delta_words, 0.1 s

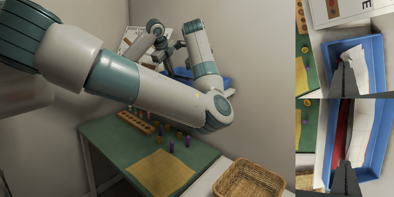R 259 273 795, 36 87 33, 64 -49 59, 2. L 126 274 938, 36 87 33, 64 -49 59, 2. Base. Camera 705, 0 41 91, 100 0 0

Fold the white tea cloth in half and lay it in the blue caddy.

R left 3 up 2 near 3 ccw 1 open 14 L left 3 up 2 near 3 ccw 1 open 14 B500500500
